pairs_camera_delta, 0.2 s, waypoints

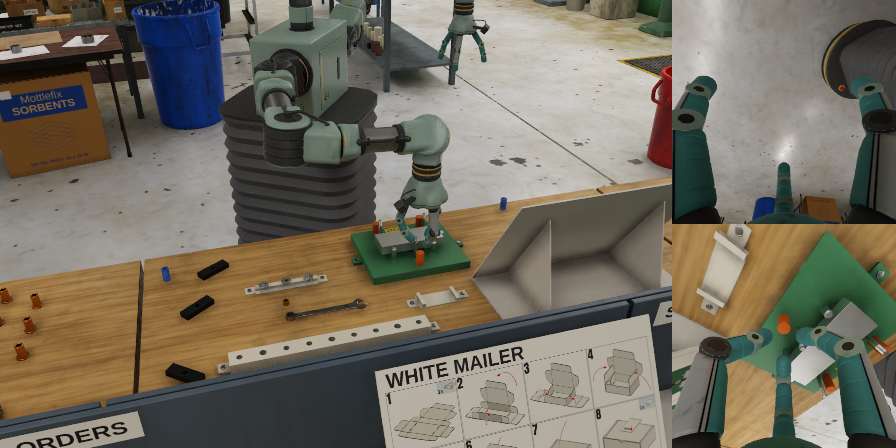R 190 27 1288, 2 85 52, -33 -49 81, 30, tips 0 -23 147, 20 12 147, -20 11 146. L 410 -541 1937, 3 86 52, -35 49 -80, 142, tips 0 82 147, 71 -41 147, -71 -41 147. Base. Camera 788, -3 -86 -52

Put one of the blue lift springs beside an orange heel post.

R: position x=+19 y=-20 z=+11 rotation rx=+0.1 ry=-0.1 rz=+0.1 grip=+1 thumb thumb_x=+0 thumb_y=-1 thumb_z=+0 index index_x=+0 index_y=+0 index_z=+0 middle middle_x=+0 middle_y=+0 middle_z=+0 | L: position x=+0 y=+0 z=-1 | base forward=+0 left=+0 turn_left=+0.0
